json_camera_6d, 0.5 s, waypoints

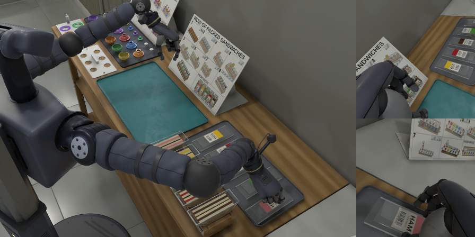R 324 263 1222, 24 59 77, 54 58 -61, 31, tips 15 15 124, 15 78 125, 6 44 74, -10 40 66, -21 39 60. L -37 -242 1399, -2 86 52, -100 -5 4, 19, tips 15 -23 124, 15 -71 125, 7 -43 74, -10 -40 66, -21 -39 60. Base. Camera 1111, 0 -71 -71
{"right": {"position": [0.324, 0.263, 1.222], "rotation": [0.806, -0.564, 0.180, 0.542, 0.580, -0.609], "gripper": 0.031, "thumb": [0.015, 0.015, 0.124], "index": [0.015, 0.078, 0.125], "middle": [0.006, 0.044, 0.074], "ring": [-0.010, 0.040, 0.066], "little": [-0.021, 0.039, 0.060]}, "left": {"position": [-0.037, -0.242, 1.399], "rotation": [-0.058, 0.515, -0.855, -0.998, -0.046, 0.040], "gripper": 0.019, "thumb": [0.015, -0.023, 0.124], "index": [0.015, -0.071, 0.125], "middle": [0.007, -0.043, 0.074], "ring": [-0.010, -0.040, 0.066], "little": [-0.021, -0.039, 0.060]}, "base": [0.000, 0.000, 0.000]}

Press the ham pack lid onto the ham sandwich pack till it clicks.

{"right": {"position": [0.322, 0.296, 1.242], "rotation": [0.799, -0.573, 0.185, 0.553, 0.578, -0.600], "gripper": 0.031, "thumb": [0.015, 0.015, 0.124], "index": [0.015, 0.079, 0.125], "middle": [0.006, 0.044, 0.075], "ring": [-0.010, 0.041, 0.066], "little": [-0.021, 0.039, 0.059]}, "left": {"position": [-0.038, -0.242, 1.398], "rotation": [-0.058, 0.516, -0.855, -0.998, -0.046, 0.040], "gripper": 0.019, "thumb": [0.015, -0.023, 0.124], "index": [0.015, -0.071, 0.125], "middle": [0.007, -0.043, 0.074], "ring": [-0.010, -0.040, 0.066], "little": [-0.021, -0.039, 0.060]}, "base": [0.000, 0.000, 0.000]}
